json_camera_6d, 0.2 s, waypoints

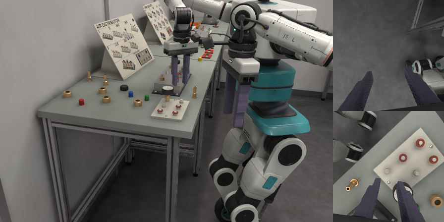R 54 -120 1239, -2 90 44, -90 18 -40, 36. L 178 13 820, -3 90 43, -15 -43 89, 68. Base. Camera 1390, 2 -90 -43
{"right": {"position": [0.054, -0.120, 1.239], "rotation": [0.437, 0.405, -0.803, -0.899, 0.176, -0.400], "gripper": 0.036}, "left": {"position": [0.178, 0.013, 0.820], "rotation": [-0.988, 0.042, -0.148, -0.151, -0.431, 0.890], "gripper": 0.068}, "base": [0.000, 0.000, 0.000]}

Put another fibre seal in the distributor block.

{"right": {"position": [0.050, -0.084, 1.206], "rotation": [0.441, 0.398, -0.804, -0.897, 0.170, -0.408], "gripper": 0.036}, "left": {"position": [0.178, 0.013, 0.820], "rotation": [-0.988, 0.042, -0.148, -0.151, -0.431, 0.889], "gripper": 0.068}, "base": [0.000, 0.000, 0.000]}
